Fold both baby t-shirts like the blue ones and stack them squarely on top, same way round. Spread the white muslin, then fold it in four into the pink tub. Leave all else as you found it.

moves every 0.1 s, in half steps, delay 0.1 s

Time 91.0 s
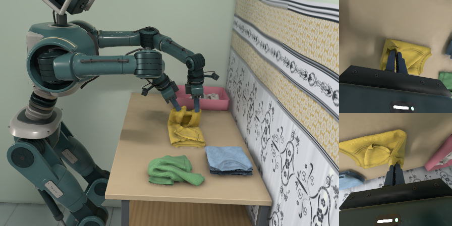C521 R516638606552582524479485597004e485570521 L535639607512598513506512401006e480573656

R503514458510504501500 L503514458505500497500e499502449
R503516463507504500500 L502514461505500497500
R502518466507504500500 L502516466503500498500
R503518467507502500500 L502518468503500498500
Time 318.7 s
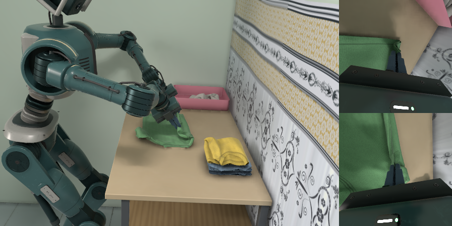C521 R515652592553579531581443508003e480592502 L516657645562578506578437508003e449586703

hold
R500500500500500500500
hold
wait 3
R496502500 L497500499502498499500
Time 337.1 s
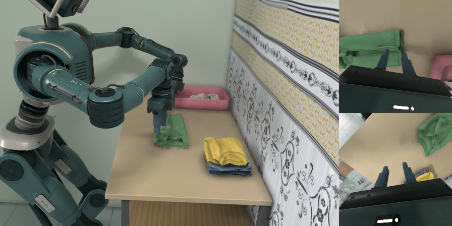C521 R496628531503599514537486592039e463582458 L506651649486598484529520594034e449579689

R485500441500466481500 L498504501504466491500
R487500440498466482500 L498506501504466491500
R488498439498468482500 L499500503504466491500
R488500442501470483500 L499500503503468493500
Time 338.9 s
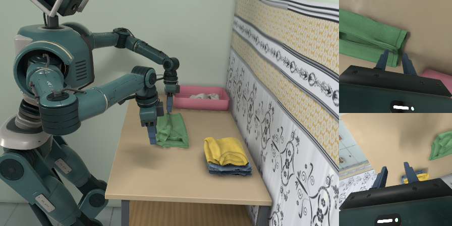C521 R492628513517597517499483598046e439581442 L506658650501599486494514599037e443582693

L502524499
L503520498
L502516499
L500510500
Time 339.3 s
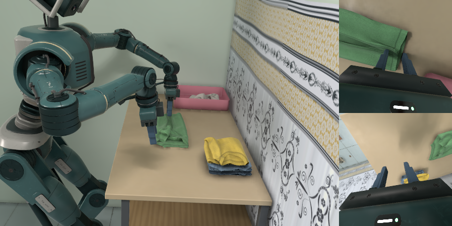C521 R492628512517597517499483598046e439581442 L507662649501599486494514599037e444582692

hold
hold
L499504498500500500494
L500504496500500500490
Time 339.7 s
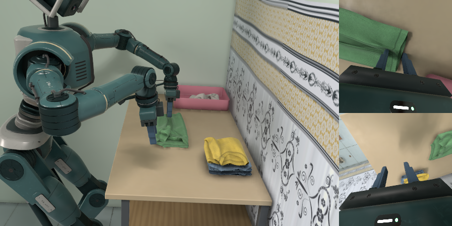C521 R492628512517597517499482598046e439581442 L507663649501599486494514599037e445583692

L500502493
L500502493500500500492
L500502493
L501500495500500500495
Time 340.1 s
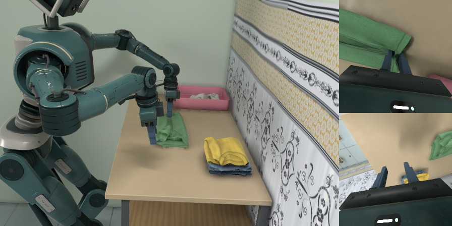C521 R492628512517597517499482598046e439581442 L507663648501599486494514599019e445583691

L501500495
L500502496500500500495
L500502496
L500502496500500500497
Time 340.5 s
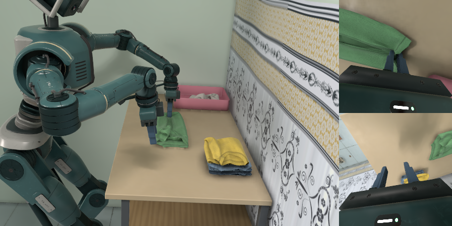C521 R492628513517597517499482598046e439581442 L507663647501599486494514599010e446583691

L501502495
L501502495
L501502495
L500502496
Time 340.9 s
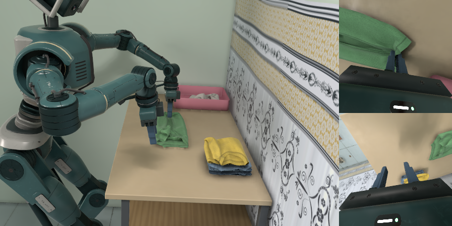C521 R492628513517597517499482598046e439581442 L507663646501599486494514599006e446583691

hold
L499502498
hold
hold
L500502500
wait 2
L500488500501500502500
L499474498504500502500
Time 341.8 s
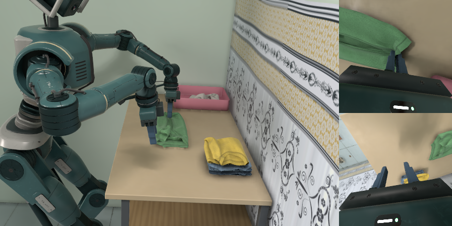C521 R492628513517597517499483598046e439581442 L507663645501599486494514599006e446583691

L501466495505500501495
L501466495507500500500
L500464493509500499500
L499462491510500501500
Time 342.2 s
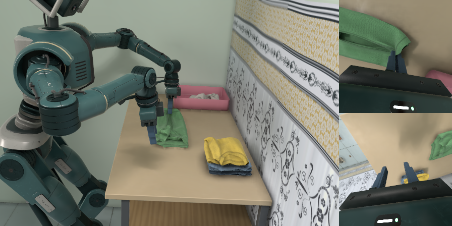C521 R492628512517597517499483598046e439581442 L507657644500599489494511599003e447581690

L499462487510500501500
L501462483512500500500
L501462478513500502500e520472483
L500462477513500502500
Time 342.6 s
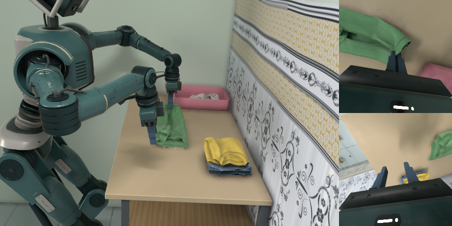C521 R492628513517597517499483598046e439581442 L507649642500600497494503600003e449577689

L499464475513500502500
L500466474513500502500
L501466471514500501500
L501466467514500501500
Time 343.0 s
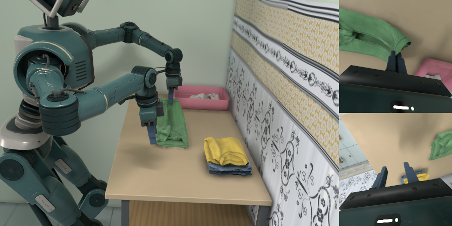C521 R492628513517597517499483598046e439581442 L507641637499600506494494600003e454572684

L499470463514502501500
L499472461514502501500
L501476460514502501500
L502480457514502501500
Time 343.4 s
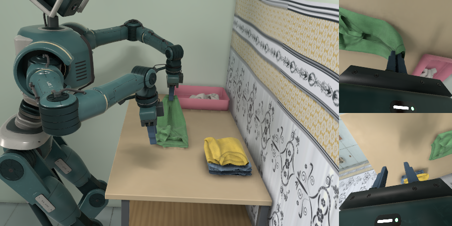C521 R492628513517597517499483598046e439581442 L507635629499599516495484599003e460568677

L502486457516502500500
L501490455516502500500
L502494454517500501500e532484441
L502494454517500501500
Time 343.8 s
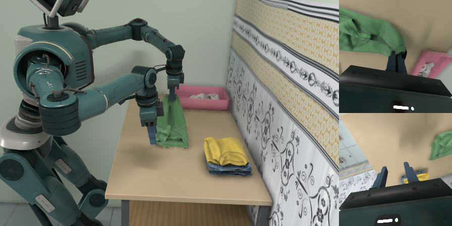C521 R492628513517597517499483598046e439581442 L508631620499596527496473596003e467566667

L501496452516502500500
L500498453516502500500
L501502455516502500500
L500506453517502501500
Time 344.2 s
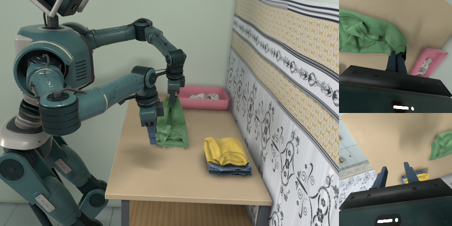C521 R492628513517597517499483598046e439581442 L508630610499593538497462593003e473564654

L501512452516502500500
L501516455514502501500
L502520457514502501500e511500425
L501522460516502500500e506492421
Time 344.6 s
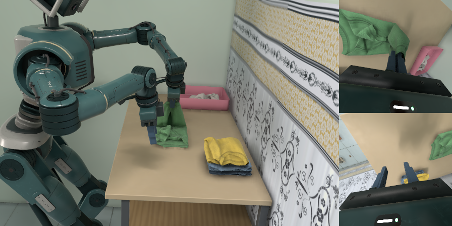C521 R492628513517597517499483598046e439581442 L508632600499588548499452588003e477566640

L502522461516502500500e503500425
L501522467513502499500
L500526469512502500500
L500528469513502499500
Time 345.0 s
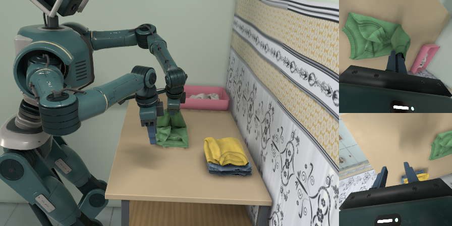C521 R492627512517597517499483598046e439581442 L508637593500582557500443582003e478566625

L501530471513502499500
L502528476512502500500
L501518486507500500500
hold
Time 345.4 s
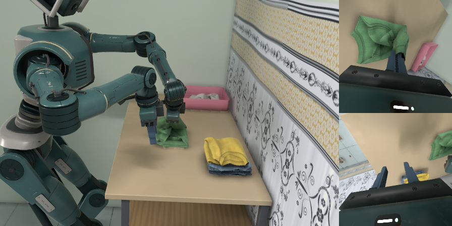C521 R492628512517597517499483598046e439581442 L509644586500576565501435576003e477573612

L500502500
L500500500
L501498502
L499488510496500500500
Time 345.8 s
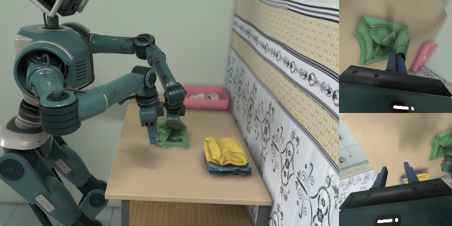C521 R492628513517597517499483598046e439581442 L509644586500576565500435576003e477573612

L498476520488500500500
L498472524486498499500
L500472526486498499500
L500476526487498501500
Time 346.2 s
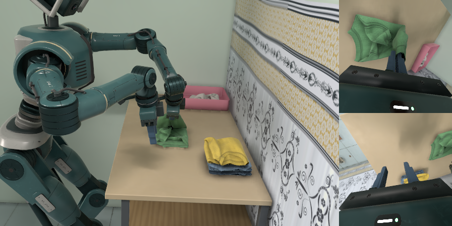C521 R492628513517597517499482598046e439581442 L508639590500581559500441581003e478569620

L500478526485498502500
L500482526482498502500
L501484528479498501500
L501484528478498499500e489480566
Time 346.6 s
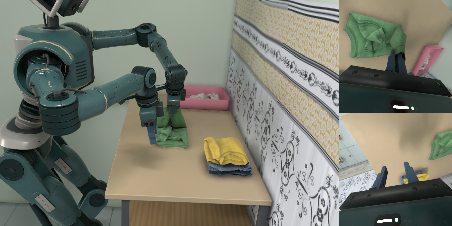C521 R492628513517597518499482598046e439581442 L508635595499587549499451587003e478565631

L501486528478498499500
L501488528477498500500
L501492528478498502500
L502496518
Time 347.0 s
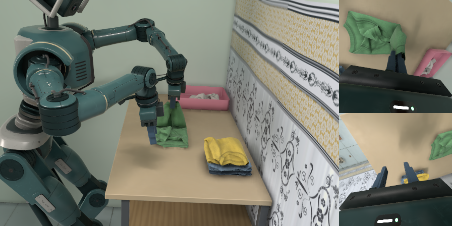C521 R492628513517597517499482598046e439581442 L509632602499595533497467594003e474562648

L500498507496500500500
hold
hold
hold
hold
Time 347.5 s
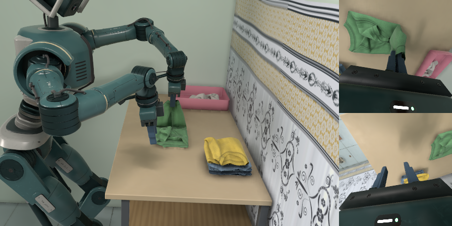C521 R492628513517597517499483598046e439581442 L509632603499595531498469595003e474562650

B500501500
L500500500499500498500 B500506500
B501514500
B501523500
B501529500
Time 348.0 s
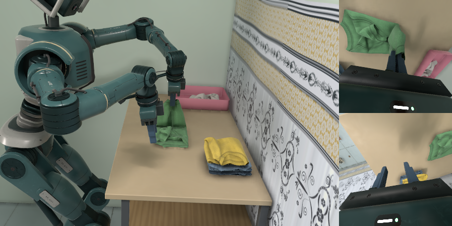C521 R492628516517597518499482598046e439581445 L509632606500595531497469595003e474562653

L500500500 B501532500
B501532500
B501529500
B501525500
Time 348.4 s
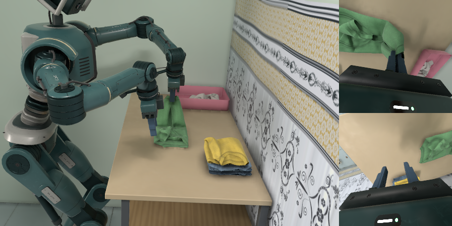C521 R491628529517597517499483598046e439581457 L508632619499595530497469595003e474562665

B501518500
B500509500
hold
hold
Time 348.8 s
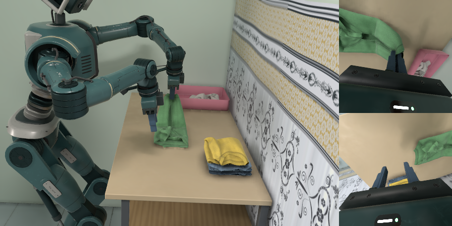C521 R491628536517597517499483598046e439581465 L508632626499595530497470595003e473562673

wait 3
L500500500
hold
hold
L499510514504500500500
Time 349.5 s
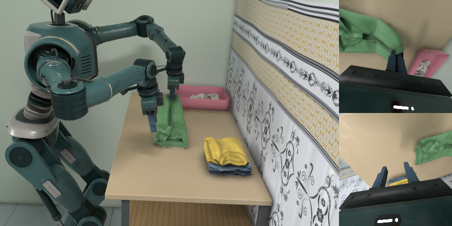C521 R491628535517597517499483598046e439581465 L508632626499595531497469595003e473562673

L500518531510498501500
L500524538513498502500
L499524533514498501500
L497524530514498501500
